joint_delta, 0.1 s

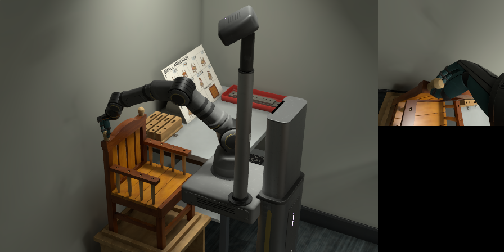R joints -37 39 -34 85 -8 34 51, 609 63 526, 0 2 -100, 86 -52 -1, 23, tips 13 20 104, 18 56 106, 3 55 105. Torso joints 569. Base. Camera -811 1865 1782, 43 -77 -47, -87 -49 0

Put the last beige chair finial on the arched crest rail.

R458637411318538757774485t501510498i499490497m500495498 B500500500
